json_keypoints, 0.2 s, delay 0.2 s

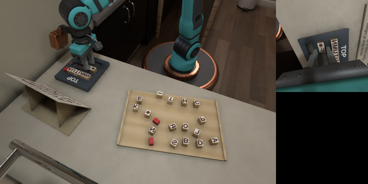R 524 -472 840, 0 0 -100, 97 -26 0, 30. Camera 1045 -190 1363, -61 -8 -79, -15 99 2
{"arm": {"points": [523.9, -471.8, 960.3, 499.7, -465.2, 840.3, 547.9, -478.1, 840.3]}}

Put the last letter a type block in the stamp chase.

{"arm": {"points": [567.8, -385.7, 975.4, 542.6, -388.0, 855.5, 592.3, -383.4, 855.3]}}
